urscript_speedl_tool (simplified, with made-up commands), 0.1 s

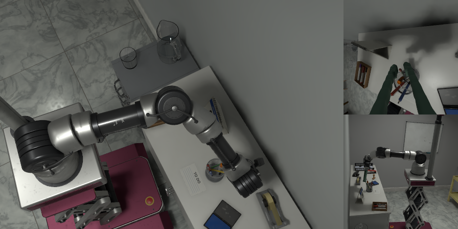R 171 1423 352, -7 87 48, 66 40 -64, 16. Camera 1561, -4 93 36, 100 4 0

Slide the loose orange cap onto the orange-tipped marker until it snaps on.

speedl(in_tool([0.000, 0.000, 0.000, 0.00, 0.00, 0.00]), a=5)
rq_move(238)
